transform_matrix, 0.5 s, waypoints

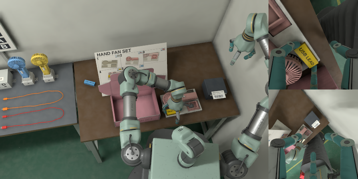R 545 -242 1233, 0 0 -100, -87 -50 0, 73, tips 0 -44 147, 39 22 146, -38 22 146. L 386 4 834, -18 -5 -98, -94 -29 19, 92, tips 0 61 147, 46 -22 147, -45 -22 147. Base. Camera -231 184 2299, 46 4 -89, 10 -100 0
right matrix: 0.498 -0.867 -0.001 0.545 -0.867 -0.498 0.002 -0.242 -0.002 0.000 -1.000 1.233; gripper: 0.073; thumb: 0.000 -0.044 0.147; index: 0.039 0.022 0.146; middle: -0.038 0.022 0.146
left matrix: 0.294 -0.939 -0.181 0.386 -0.956 -0.289 -0.052 0.004 -0.004 0.188 -0.982 0.834; gripper: 0.092; thumb: 0.000 0.061 0.147; index: 0.046 -0.022 0.147; middle: -0.045 -0.022 0.147
base: 0.000 0.000 0.000

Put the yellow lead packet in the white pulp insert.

right matrix: 0.498 -0.867 -0.002 0.545 -0.867 -0.498 0.003 -0.242 -0.003 0.000 -1.000 1.233; index: 0.038 0.022 0.146
left matrix: 0.293 -0.939 -0.182 0.386 -0.956 -0.288 -0.050 0.003 -0.006 0.188 -0.982 0.833; gripper: 0.095; thumb: 0.000 0.064 0.147; index: 0.048 -0.024 0.147; middle: -0.047 -0.024 0.147
